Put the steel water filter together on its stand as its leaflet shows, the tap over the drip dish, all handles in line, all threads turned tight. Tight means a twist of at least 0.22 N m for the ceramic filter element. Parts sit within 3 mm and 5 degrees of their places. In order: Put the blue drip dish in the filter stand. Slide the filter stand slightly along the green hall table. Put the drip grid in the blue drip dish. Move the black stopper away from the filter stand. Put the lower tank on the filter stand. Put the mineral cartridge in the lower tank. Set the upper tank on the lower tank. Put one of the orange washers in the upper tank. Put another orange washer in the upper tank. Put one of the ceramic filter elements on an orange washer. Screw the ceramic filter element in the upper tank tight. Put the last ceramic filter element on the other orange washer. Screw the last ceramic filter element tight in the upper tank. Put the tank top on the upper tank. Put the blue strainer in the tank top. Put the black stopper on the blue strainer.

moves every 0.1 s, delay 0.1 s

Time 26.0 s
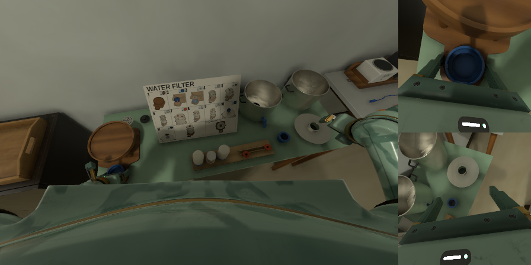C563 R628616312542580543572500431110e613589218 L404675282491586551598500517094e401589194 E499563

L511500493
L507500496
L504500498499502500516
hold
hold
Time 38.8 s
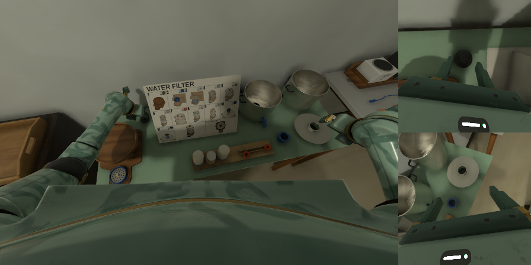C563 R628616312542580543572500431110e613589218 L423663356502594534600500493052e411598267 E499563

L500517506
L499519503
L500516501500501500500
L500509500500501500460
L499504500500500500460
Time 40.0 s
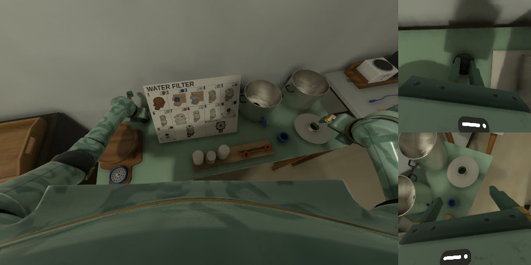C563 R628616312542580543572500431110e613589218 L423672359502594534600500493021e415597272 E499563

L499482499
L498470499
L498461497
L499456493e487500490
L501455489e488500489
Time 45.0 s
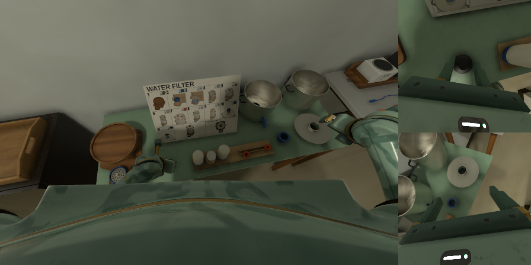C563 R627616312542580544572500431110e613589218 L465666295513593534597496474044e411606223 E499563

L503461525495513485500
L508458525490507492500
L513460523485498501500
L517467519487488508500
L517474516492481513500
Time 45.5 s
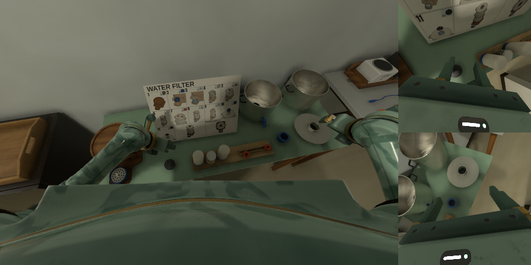C563 R628616312542580543572500431110e613589218 L469646308532593519591476466044e405603243 E499563

L514482513500478513500
L511488512507477511500
L509491510511477509500
L507492508511480508500
L505494506509485506500
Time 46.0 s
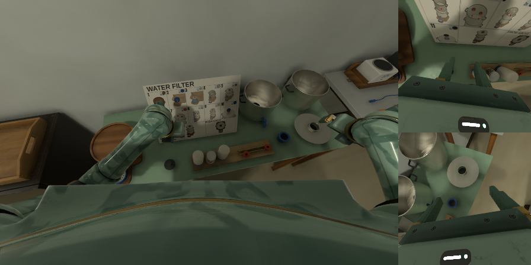C563 R628616312542580543572500431110e613589218 L476637315504596528600495503044e422607254 E499563

L503496505506490504500
L501497502
hold
hold
L500500500
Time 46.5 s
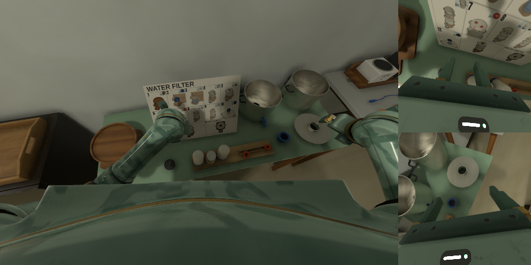C563 R628616312542580543572500431110e613589218 L477635317493593537598500519044e428608253 E499563

hold
B500496499
B501490498
B502483497
B502476496
B502469495
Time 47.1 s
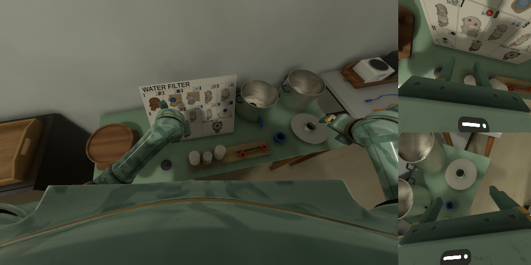C563 R628616312542580543572500431110e612589218 L477635317493593537598500519044e427608253 E499563

B503463494
B504458493
B504454492
B504451492
B504449492
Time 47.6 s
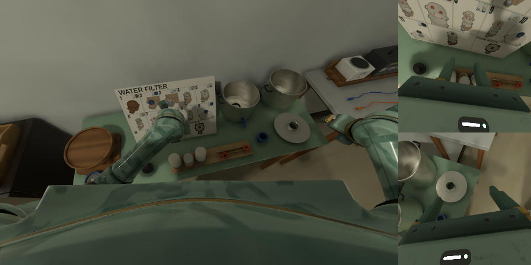C563 R628616312542580543572500431110e610589218 L477635317493593537598500519044e426608253 E499563

B504447491
B504447491
B504449491
B504451492
B504453493
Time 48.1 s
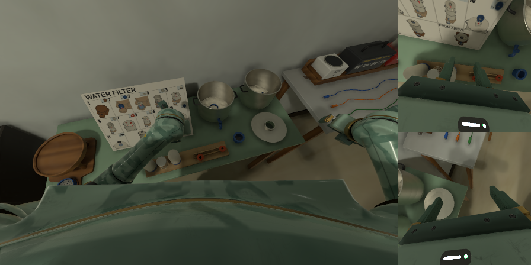C563 R627616312542580543572500431110e610589218 L477635317493593537598500519044e425608253 E499563

B504457493
B503463493
B503469494
B502475496
B502482497
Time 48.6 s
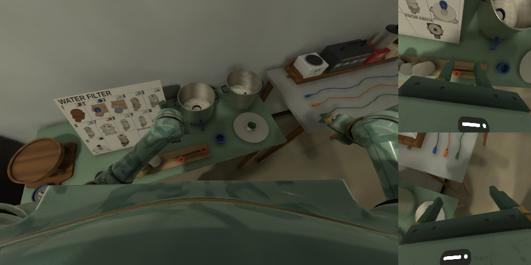C563 R627616312541580544572500431110e611589218 L477635317493593537598500519044e427608253 E499563

B501489498
hold
hold
hold
hold
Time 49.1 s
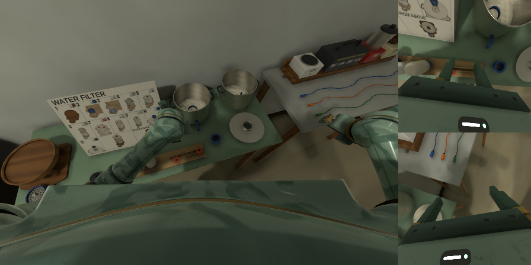C563 R628616312542580544572500431110e613589218 L477635317493593537598500519044e428608254 E499563

hold
hold
hold
L499498509501496499500
L500497520502490498500
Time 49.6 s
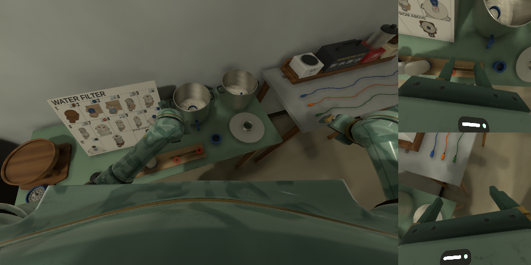C563 R628616312542580544572500431110e613589218 L477635317493593537598500519044e428608254 E499563

L499497535503482498500
L499497547504476498500
L498500553502472498500
L497504554500472499500
L497506548498474500500
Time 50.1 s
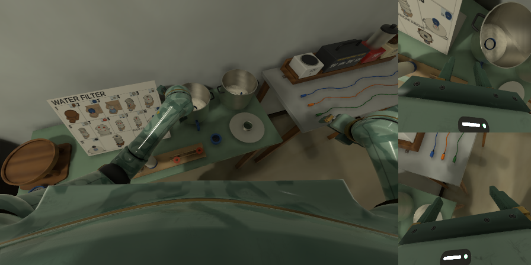C563 R628616312542580543572500431110e613589218 L476634340481592535583496556044e439605265 E499563

L498507540497478501500
L500506528497485501500
L500504517499491500500
L499501507
hold
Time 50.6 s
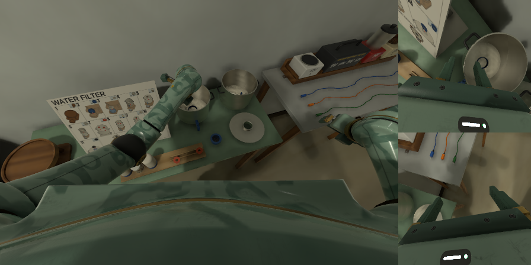C563 R627616312542580543572500431110e613589218 L475638356470593523563500578044e452593282 E499563

L500500500500500500500
hold
hold
hold
hold
L497506502
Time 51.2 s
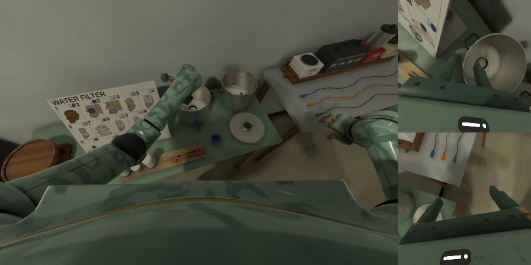C563 R628616312542580543572500431110e613589218 L475638356470593523562500578044e452593283 E499563

L495514505
L496522505
L498527502
L499528500
L500526500
